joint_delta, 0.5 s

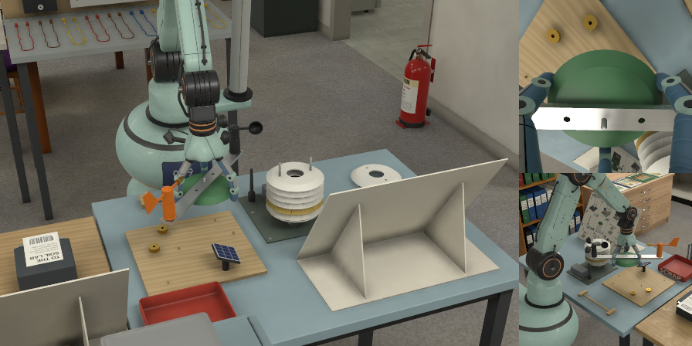R joints 7 14 117 2 40 -114, 398 -51 144, 0 1 -100, -26 97 0, 128, tips 0 -74 148, 62 35 147, -61 35 148. Torso joints 260. Base. Camera 1753 -447 979, -81 32 -49, 37 93 0

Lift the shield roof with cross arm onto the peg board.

R624579512532409232485t500523503i470481501m529481502 B500500500
